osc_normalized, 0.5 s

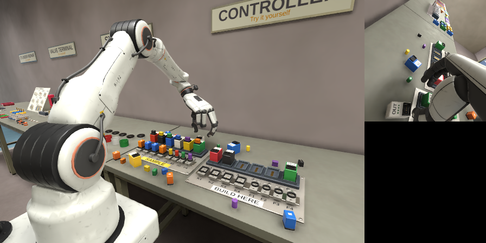R 695 12 852, -1 0 -100, -23 -97 0, 70, tips 21 21 176, 34 113 178, 9 112 178, -14 57 94, -30 55 85. Base. Camera -85 -353 1150, 82 51 -28, 52 -85 -4

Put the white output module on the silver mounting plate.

[0.165, 0.171, -0.114, 0.001, 0.002, 0.530, -0.04, 0.000, 0.000, 0.000, 0.000, 0.000, 0.000, 0.000, 0.000, 0.000, 0.000, 0.000, 0.000, 0.000, 0.000, 0.000, 0.000, 0.000, 0.000]
